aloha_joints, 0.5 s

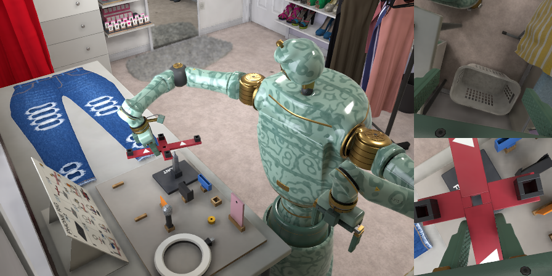R joints 100 70 -92 91 149 -127 91, 434 -418 200, -31 14 -94, 39 92 0, 32. L joints 107 78 -77 138 152 -128 107, 334 308 286, 0 0 -100, 0 100 0, 110. Torso joints 269. Base. Camera 1017 596 1144, -51 -61 -61, -76 65 -2
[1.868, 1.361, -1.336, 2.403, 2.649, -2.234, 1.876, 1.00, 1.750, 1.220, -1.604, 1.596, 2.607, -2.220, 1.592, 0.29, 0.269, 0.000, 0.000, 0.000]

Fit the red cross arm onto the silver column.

[1.868, 1.360, -1.336, 2.403, 2.649, -2.234, 1.876, 1.00, 1.709, 1.271, -1.595, 1.794, 2.565, -2.253, 1.457, 0.24, 0.270, 0.000, 0.000, 0.000]
